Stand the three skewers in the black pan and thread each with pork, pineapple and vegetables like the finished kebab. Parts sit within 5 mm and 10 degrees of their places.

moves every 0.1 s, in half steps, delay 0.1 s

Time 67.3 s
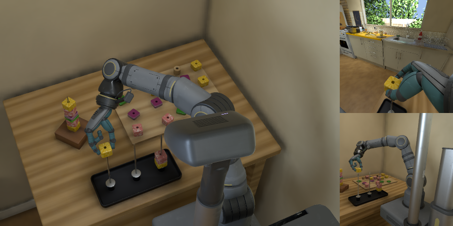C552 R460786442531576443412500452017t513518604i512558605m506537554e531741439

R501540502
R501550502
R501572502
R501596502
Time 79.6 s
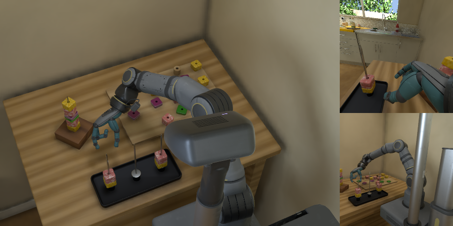C552 R457811467506579439400500490028t513511605i512567605m505536560e532747448

R531480663510576499500
R531502663510576499500m500500501
R532526660510576497500
R531546656510576497500
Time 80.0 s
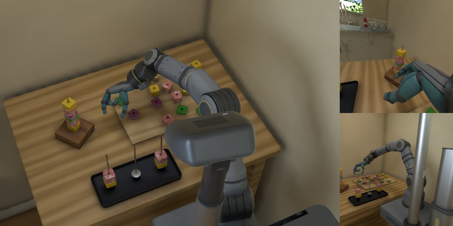C552 R461806493482582446405500532029t513511605i512567605m505537562e536746449

R527566648509574495500
R525576639509568495500
R519574618506552495500
R516562592505534496500
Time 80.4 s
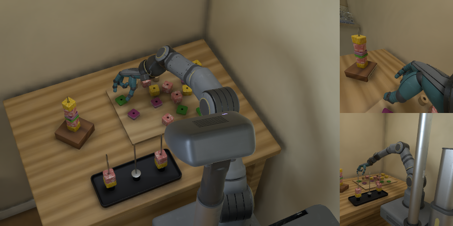C552 R465815518465585461427500568029t513511605i512567605m505537562e536751454

R510542557503518497500
hold
hold
hold
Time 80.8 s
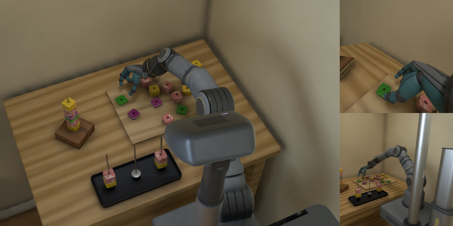C552 R467823531461586469438500578029t513511605i512567605m505537562e534757459

hold
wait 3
R499498498
hold
hold
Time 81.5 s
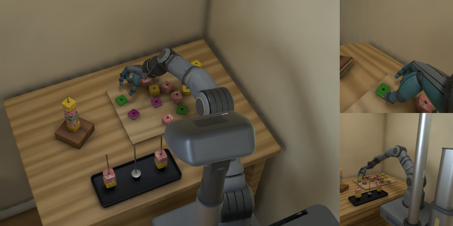C552 R467823531461587469438500579029t513511605i512567605m505537562e534757459

hold
hold
R492510494
R484522487
R479540484
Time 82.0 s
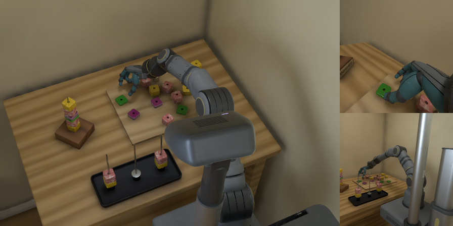C552 R467824530461587469438500578029t513511605i512567605m505537562e534757459

R479550484
R485552489
R493548492
R499532498
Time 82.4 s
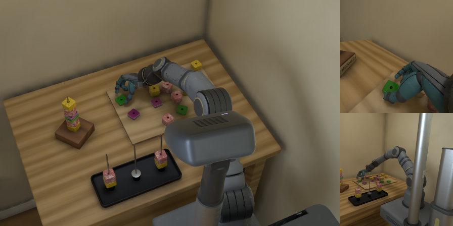C552 R463832528461587469438500578029t513511605i512567605m505537562e533759460

hold
hold
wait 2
Rt500505500i500495500
hold
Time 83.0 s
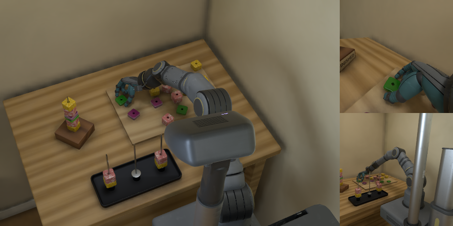C552 R463835528461587469438500578029t513511605i512567605m505537562e533760462

Rt500505500i500495500
Rt500505500i500495500
Rt500505500i500495500
Rt500502500i501498500
Rt500506499i501495499m500500499
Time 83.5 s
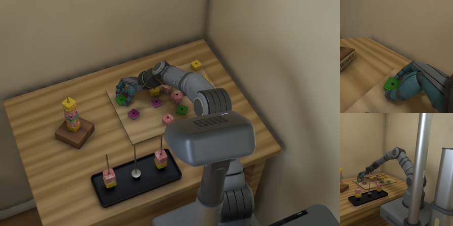C552 R463835528461587469438500578021t513516605i512562605m505537562e533760462

Rt500508498i501492498m500500497
R500486500
R500464500t501509498i501491498m500500497
R500428494500498500500m500500497
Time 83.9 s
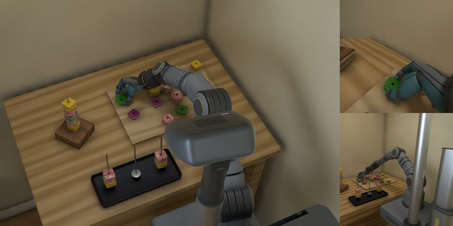C552 R463835528461587469438500578019t513517605i513561605m505537560e533760461

R501392489500492500500
R498374464500478500500m500500497
R497372432500458500500
R495386396500442500500
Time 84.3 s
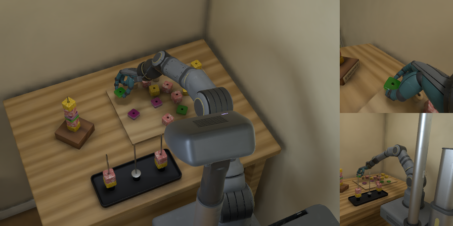C552 R463820526462587468435500576019t513517604i513560605m505537557e533755457

R493406369500430500500m500500498
R492422352498426501500
R491430345497424500500
R491434342497422500500m500501498
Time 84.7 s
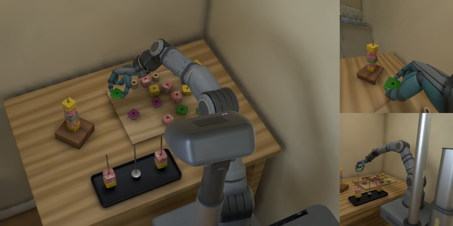C552 R462804507475587457413500549019t513517604i513560605m505537554e536747450

R491434342499422498500
R490436340500422500500
R491438339498422501500
R491448336497424500500
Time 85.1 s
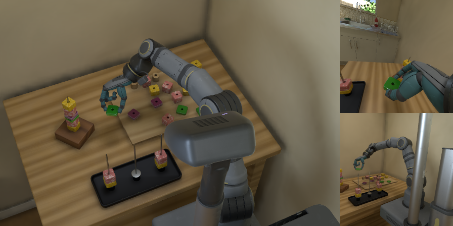C552 R461793481496587451400500509019t513517604i513560605m505538552e536741442

R490464335497426500500
R491480345499438498500
R493494366500456500500
R497500405498474501500
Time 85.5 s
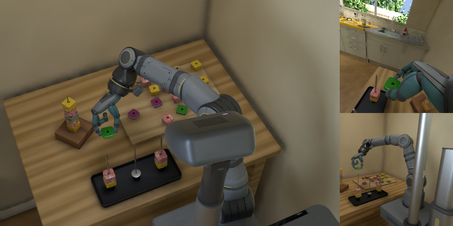C552 R460786454516587453405500469019t513517604i513560605m505538552e534738435

R498502446
hold
hold
hold
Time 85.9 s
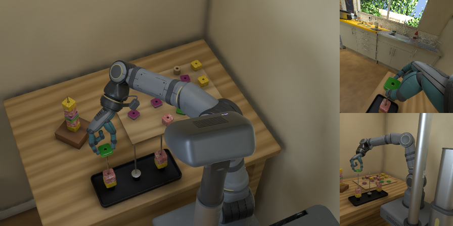C552 R460786442521587455409500458019t513517604i513560605m505538552e535736430

hold
hold
hold
R503498503
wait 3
R503508503
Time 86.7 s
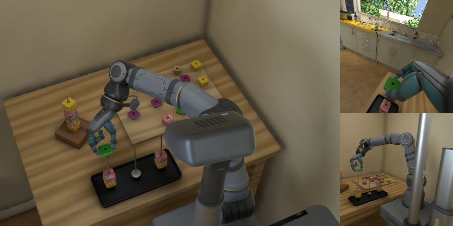C552 R460786442520587454409499458019t513517604i513560605m505538552e535736430

R503516503
R503524503
R501528502
R501534502502500499500
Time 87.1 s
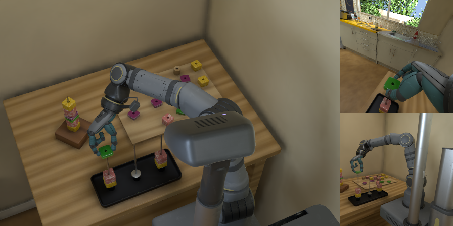C552 R460789442520587454409499458019t513517604i513560605m505538552e535736431

R500542500
R501562502
R501584502
R501598502t502509499i500492499
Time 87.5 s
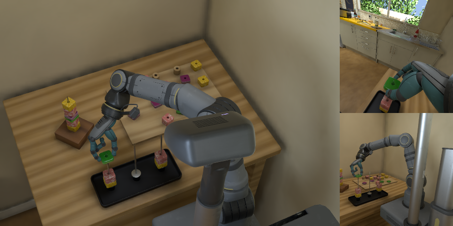C552 R460797442521587455409500458019t513517604i513560605m505538552e534737432

R501600502
R501584502
R501564502
R502536499
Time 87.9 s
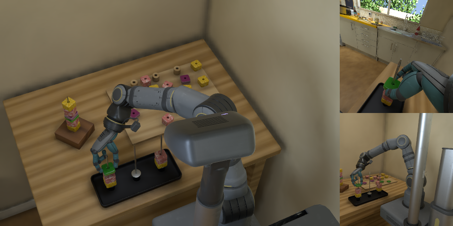C552 R460812443521587455409500458019t514518605i512561605m505538552e532740437

R500516500
hold
R501500502
Rt499508498i501491498
hold
